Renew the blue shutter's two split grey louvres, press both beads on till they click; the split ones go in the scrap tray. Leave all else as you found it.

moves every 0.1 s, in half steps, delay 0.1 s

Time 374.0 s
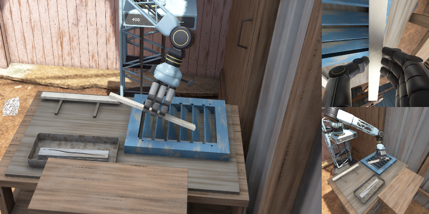C536 R510737577470589467497464407028t500473675i530524678m500524678r470524678e448625668

R584544441537496459500e512614441
R571544451531498465500e520606448
R549548467520498476500
R525548483511498485500
R510540492
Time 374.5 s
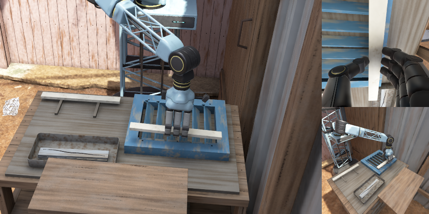C536 R529750566497600493492493401028t500473675i530524678m500524678r470524678e453652654

R499528498
hold
hold
hold
R500500500
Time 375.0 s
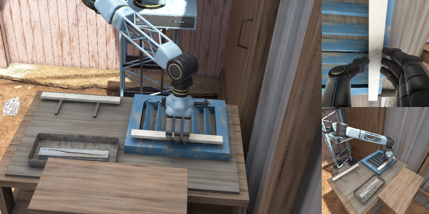C536 R529754565500600494492494400028t500473675i530524678m500524678r470524678e453657652

hold
R502502499
R501506497
R501508497
R501508497497502499500
R503508497
R501508497
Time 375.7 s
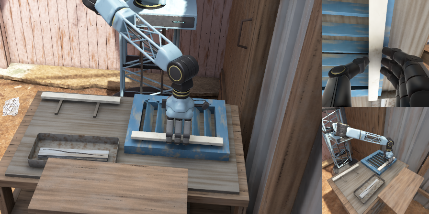C536 R530756565500600493492493401028t500473675i530524678m500524678r470524678e454658652

R502508499
R500506500
R500506500
R500506500
R500504500
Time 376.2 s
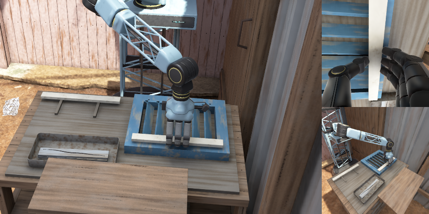C536 R530758564500600492492493401028t500473675i530524678m500524678r470524678e454659651

hold
hold
R500500500t500525490i500486496m500487495r500487496
Rt500510497i500495499m500495499r500495499
Rt500499500i500501500m500501500r500501500
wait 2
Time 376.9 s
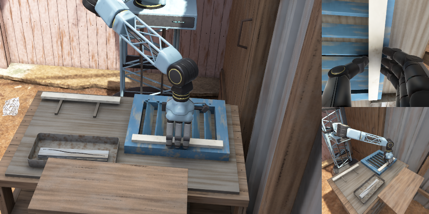C536 R530759564500600492492493401031t500471676i530525678m500525678r470525678e454659651

Rt500500499i500501500m500501500r500501500
Rt500498500i500502500m500502500r500502500
Rt500494500i500508500m500507500r500507500
Rt500493500i500507500r500506500
Rt500495500i500505500
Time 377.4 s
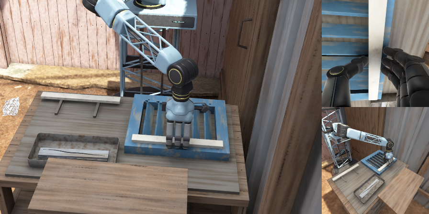C536 R530759564500600492492492401039t500468676i530530678m500529678r470529678e454659651

R500498500t500499500
R500486500
R500470500
R500462500487500501500
R497464499471500503500
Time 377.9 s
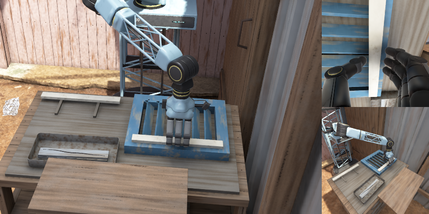C536 R530755564500600492492492401044t500465676i530533678m500533678r470532678e454658652

R497470499457500505500
R498476496448500504500
R499482498448498504500
R499484498450498504500e507428527
R498486496451500503500e528426521
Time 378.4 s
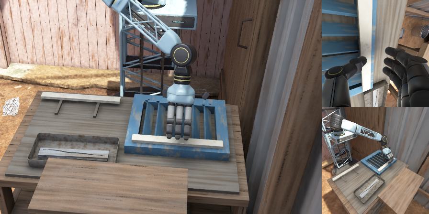C536 R529748562496588452493452412044t500465676i530533678m500533678r470532678e449641659

R501486497456500503500e540436514
R499488498458498504500e539456505
R499502498467498503500e524486496
R502518499478500500500
R502524499
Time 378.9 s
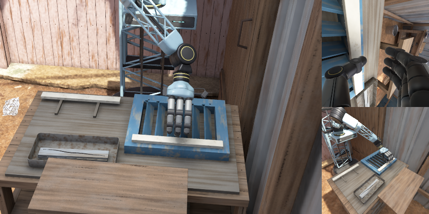C536 R529746561495566425495425434044t500465676i530533678m500533678r470532678e456628662

R500514500496500502500
R500500500
hold
hold
R500502500
R500506500
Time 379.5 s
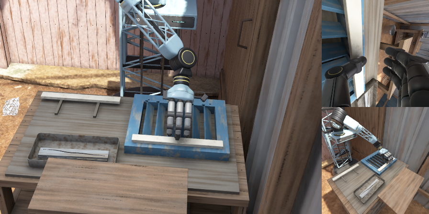C536 R529748561494564423496423437044t500465676i530533678m500533678r470532678e456631660

R500510500
R500510500
R500510500
R500512500
R500514500
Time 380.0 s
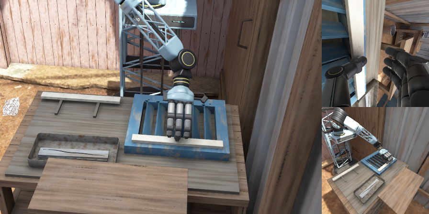C536 R529750561494564423496423436043t500467675i530533678m500533678r470532678e457633660

R499516498t500497502
R499518498t500494502
R498518496t500492503
R498518494t500489503
Rt500487504
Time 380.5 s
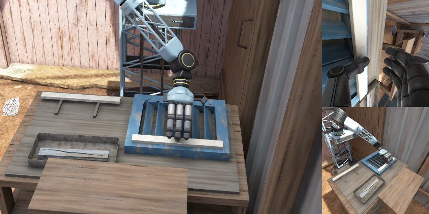C536 R529752562494564423496423436036t500473674i530533678m500533678r470532678e457634659

Rt500485504
Rt500483504
Rt500482504
R500500494t500480504
R498478494t500479504e497490508
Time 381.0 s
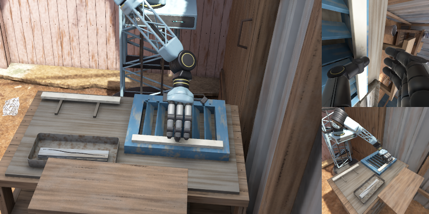C536 R529752562494564424496424436037t500473674i530533678m500533678r470532678e457633659

R490458502498498496500t500480504e481472523
R478444516501494493500t500486502e461454542
R457450531506486484500t500501500e443436565
R433476547511478474500t500510498e429430584
R420490557511474469500t500512498e423438591
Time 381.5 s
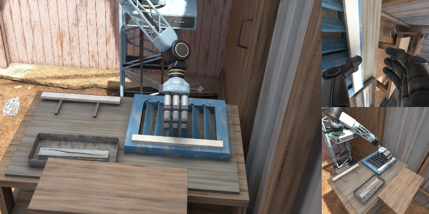C536 R525742564501566425494425434057t500452678i530533678m500533678r470532678e450624668

R423496556512476471500t500509498e424458583
R433500552513478475500e422484573
R436502548513478475500e410508570
R430500551513478475500
R423498554513478473500t500501500
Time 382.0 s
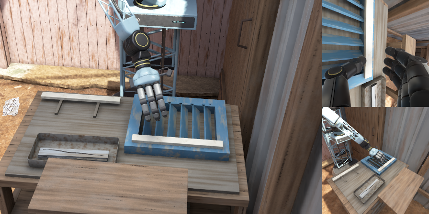C536 R507741578532569435492434425045t500464676i530533678m500533678r470532678e430615688

R419500560515480474500
R407500567520482474500
R403500573523486477500
R398500577525490481500
R397502580525492487500
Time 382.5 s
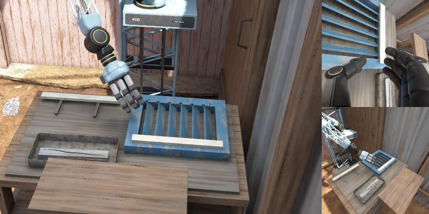C536 R485741595555568452492448415045t500465676i530533678m500533678r470532678e412617707

R399506579527494497500
R401510576530498509500
R407518573530504524500e562430504
R410522574531506539500e587422490
R411524574531508548500e598424481
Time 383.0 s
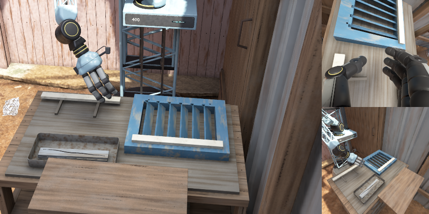C536 R459743615554579470493468405044t500465676i530533678m500533678r470532678e417605716

R414524570531508550500e592436477
R414524570531508550500e584452472
R415526568530508550500e578466463
R432528554525506544500e571480453
R449532539518504534500
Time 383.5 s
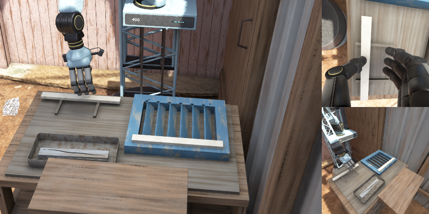C536 R436750635515598491494491401044t500465676i530533678m500533678r470532678e436591712

R470536521512502519500
R489534509
R499520503
R502508499502500504500
hold
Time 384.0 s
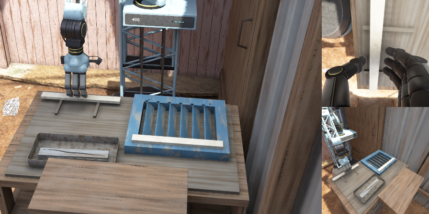C536 R428758640501600499493499400044t500465676i530533678m500533678r470532678e443593703

hold
R500510500
R501520502
R503526501
R501526502
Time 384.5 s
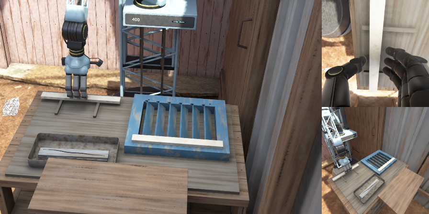C536 R429760640500600500493499400044t500465676i530533678m500533678r470532678e444594701

R501526502
R502524499
R502514499
hold
hold
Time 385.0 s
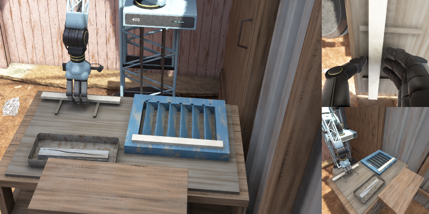C536 R429766640500600500493500400044t500465676i530533678m500533678r470532678e442597697

Rt500502500i500498500m500498500r500498500
Rt500505500i500494500m500495500r500495500
Rt500505500m500495500
Rt500505500i500494500m500495500r500495500
Rt500505500i500494500m500495500r500495500
Rt500505500i500494500m500495500r500495500
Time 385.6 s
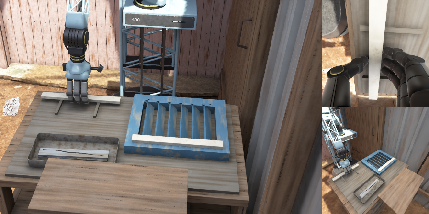C536 R429766640500600500493499400035t500470676i530527678m500528678r470528678e443597697

Rt500500499i500499500m500495500r500495500
Rt500506498i500496498m500497499r500497499
Rt500518493i500490496m500492497r500492497
Rt500530488i500485495m500487495r500487495
Rt500532487i500484495m500485495r500485495
hold
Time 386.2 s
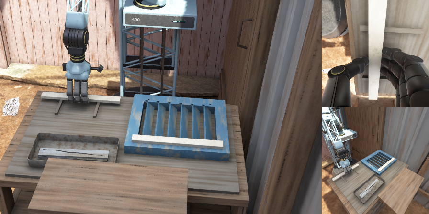C536 R429766640500600500493499400028t500472675i530524678m500524678r470524678e443597697

Ri500483494
hold
Rm500484494r500484494
R500496500
R500480500
R503460501
R511440500498498501500
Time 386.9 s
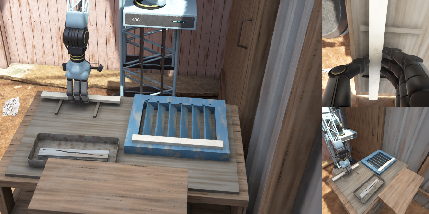C536 R429765640500600500493500400028t500473675i530524678m500524678r470524678e443596698

R527430497494498500500
R559436495488500503500
R591446495483502505500
R609454492479500507500
R612456493479500507500e592452529
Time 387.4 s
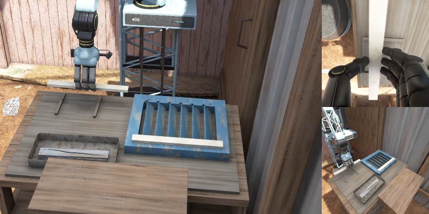C536 R440750639497600491493491401028t500473675i530524678m500524678r470524678e455584707

R610464493482500503500e584462524
R607470492486500502500e570470518
R611480491490500498500e560480508
R617490490496500495500e556490499
R623498488500500494500e553498487
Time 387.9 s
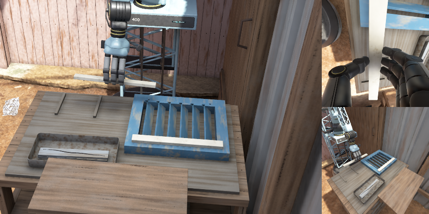C536 R470741637494597476493476403028t500473675i530524678m500524678r470524678e477574712

R625502487504498494500e548502480
R625506487508500494500e542508472
R622514486513500495500
R622518486518500497500
R622518486521500498500
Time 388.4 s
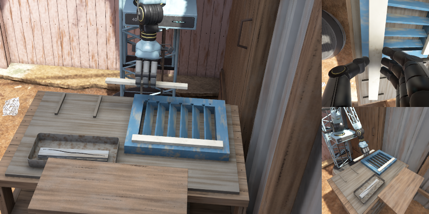C536 R499741634498598479492479402028t500473675i530524678m500524678r470524678e490575706

R618518486521500498500
R605518487518500497500
R579524491514500498500
R550534496508498499500
R525538498504500498500
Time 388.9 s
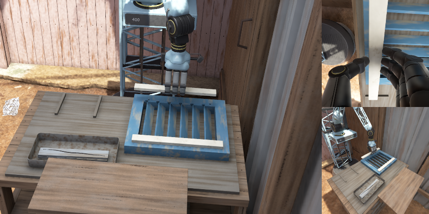C536 R531747631499600498492498400028t500473675i530524678m500524678r470524678e500584692

R508534499
R502522499
hold
R498500501
hold
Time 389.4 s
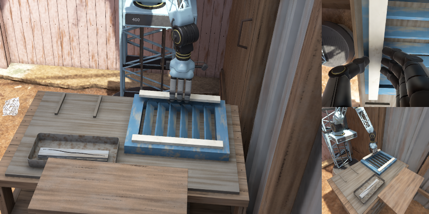C536 R535754631500600500492500400028t500473675i530524678m500524678r470524678e503589685

hold
R500502500
R500506500496500500500
R500508500
R501508502496498500500
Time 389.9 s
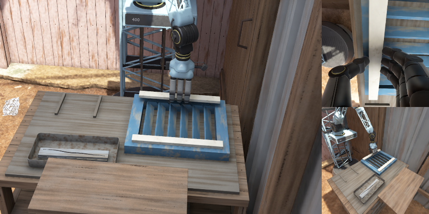C536 R534755631500600498491498400028t500473675i530524678m500524678r470524678e503589686

R501508502496498500500
R501508502496500500500
R500506500
R498506501
R500508500
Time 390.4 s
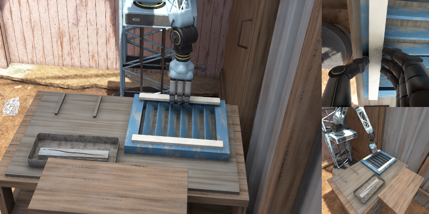C536 R534757631500600495492495400028t500473675i530524678m500524678r470524678e505589685

R501508502
hold
R500502500
hold
hold
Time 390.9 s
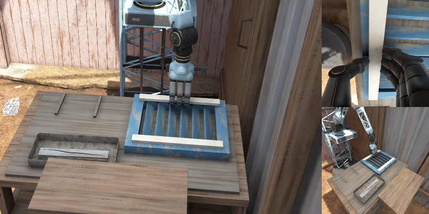C536 R535759631500600495492495400028t500473675i530524678m500524678r470524678e506590684

Rt500521492i500488496m500489496r500489496
Rt500506498i500496499m500497499r500497499
Rt500499500i500501500m500501500r500501500
hold
Rt500499500i500501500
Rm500501500r500501500
Rt500497500i500503500m500503500r500503500
Rt500493500i500507500m500507500r500507500
Rt500492501
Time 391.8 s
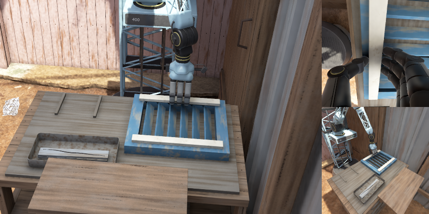C536 R535759631500600495492495400033t500471675i530527678m500527678r470527678e506590684

Rt500492501i500504500m500504500r500504500
R500498500t500493501r500501500
R500488500t500498500
R499474498t500502500
R499464492496500502500
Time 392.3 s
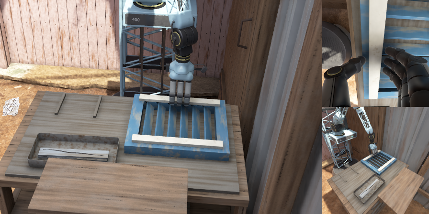C536 R535758631500600495492495400047t500462676i530533678m500533678r470533678e505589685

R496464480492500501500
R495472467487498501500
R495484461486498502500
R497504471490498502500
R499518487
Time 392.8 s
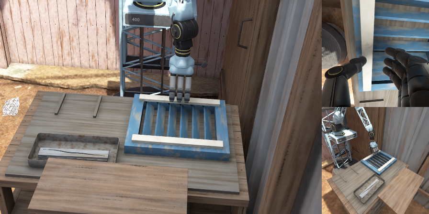C536 R534750625500599487493487401045t500465676i530533678m500533678r470533678e507585690

R498516496498500501500
R500506500
R501500502
hold
hold
